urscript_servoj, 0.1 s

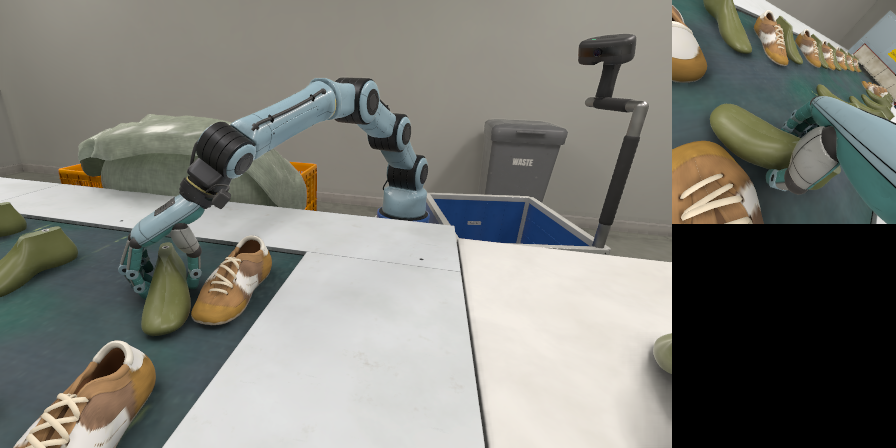R joints -60 49 7 48 -29 48 50, 780 790 12, 0 0 -100, 92 40 0, 55, tips 18 16 148, 25 89 149, 5 89 149, -15 88 145, -33 87 130. Camera 464 1353 363, 3 -93 -37, -100 -4 2
servoj([-1.0405, 0.8568, 0.1238, 0.8416, -0.5002, 0.8376, 0.8760])
rq_move(133)
set_thumb([0.018, 0.016, 0.148])
set_index([0.025, 0.089, 0.149])
set_middle([0.005, 0.089, 0.149])
set_ring([-0.015, 0.088, 0.145])
set_little([-0.033, 0.087, 0.130])

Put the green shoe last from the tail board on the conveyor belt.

servoj([-1.0411, 0.8576, 0.1172, 0.8343, -0.4974, 0.8516, 0.8739])
rq_move(166)
set_thumb([0.020, 0.049, 0.142])
set_index([0.024, 0.072, 0.146])
set_middle([0.005, 0.079, 0.147])
set_ring([-0.014, 0.084, 0.144])
set_little([-0.033, 0.086, 0.130])
